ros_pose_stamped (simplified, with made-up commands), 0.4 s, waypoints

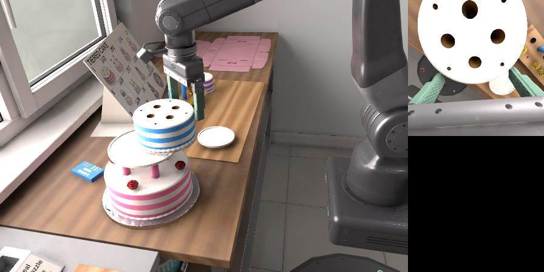R 526 5 217, 0 0 -100, 72 -69 0, 110. Base. Camera 282 734 612, 23 -81 -53, -97 -24 -6
pose: {position: {x: 0.5263, y: 0.0053, z: 0.2175}, orientation: {x: -0.919, y: -0.393, z: -0.002, w: 0.001}}
gripper: {position: 0.1100}
base: {forward: 0.0000, left: 0.0000, turn_left: 0.000}

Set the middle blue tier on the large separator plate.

pose: {position: {x: 0.5305, y: 0.0090, z: 0.1795}, orientation: {x: -0.919, y: -0.394, z: -0.003, w: 0.001}}
